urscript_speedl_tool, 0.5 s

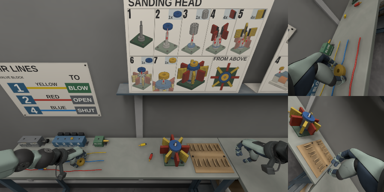R 399 494 275, 0 100 0, -17 0 98, 15, tips 13 25 105, 19 53 105, 6 53 105, -8 34 56. L -321 639 331, 0 100 1, -50 1 -86, 20, tips 13 -16 105, 13 -61 106, 5 -37 63, -8 -34 56. Base. Head 0 35. Camera 654, 0 57 82, 100 0 0

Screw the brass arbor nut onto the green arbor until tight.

speedl(in_tool([0.000, 0.000, 0.000, 0.00, 0.00, 0.00]), a=5) # right
rq_move(205) # right
set_thumb([0.000, 0.000, 0.000]) # right
set_index([0.000, 0.000, 0.000]) # right
set_middle([0.000, 0.000, 0.000]) # right
set_ring([0.000, 0.000, 0.000]) # right
speedl(in_tool([-0.001, 0.000, -0.031, 0.00, 0.00, 0.00]), a=5) # left
rq_move(242) # left
set_thumb([0.002, -0.032, -0.007]) # left
set_index([0.002, 0.029, -0.007]) # left
set_middle([0.000, 0.001, -0.010]) # left
set_ring([0.002, 0.000, -0.009]) # left
set_base([0.000, 0.000, 0.000])
set_head([0.00, 0.00])
